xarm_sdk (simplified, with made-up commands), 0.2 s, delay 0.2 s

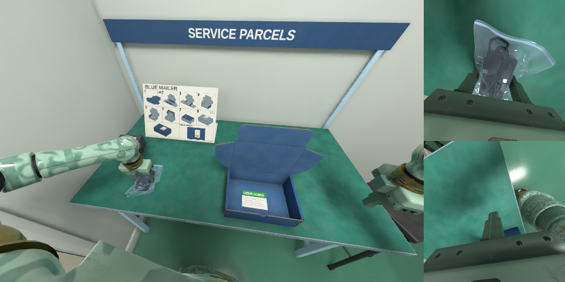R 438 -388 157, 0 0 -100, -100 0 0, 0. L 372 404 20, -1 1 -100, 25 -97 -1, 62. Base. Head 16 45. Camera 140 22 589, 68 20 -70, 28 -96 0
right.set_servo_cartesian([437.8, -387.9, 156.5, -179.9, -0.2, -90.3])
right.set_gripper_position(0)
left.set_servo_cartesian([372.4, 403.9, 20.3, -179.2, 0.5, 14.2])
left.set_gripper_position(482)
base.move(0.0, 0.0, 0.0)
head.move(16.0, 44.7)

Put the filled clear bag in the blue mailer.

right.set_gripper_position(2)
left.set_servo_cartesian([373.0, 403.8, 20.6, -179.2, 0.5, 14.2])
left.set_gripper_position(400)
head.move(15.9, 44.7)
